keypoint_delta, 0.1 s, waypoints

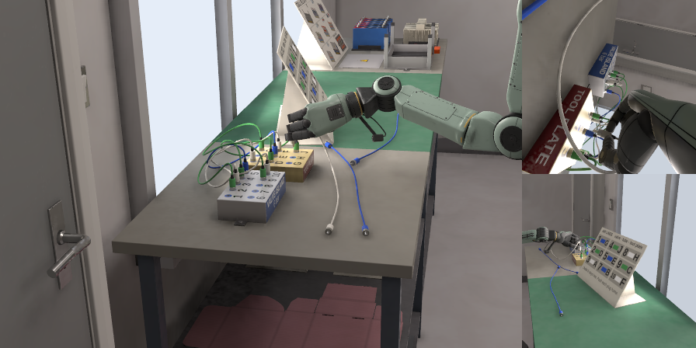R 50 573 1800, -75 40 52, -59 -7 -80, 1, tips 21 38 129, 25 63 131, 8 54 75, -14 52 67. Base. Camera 673, -1 35 94, 100 4 0

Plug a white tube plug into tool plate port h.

R498504501498501495503502502t503517492i504482487m500500500r500499500 B500500499
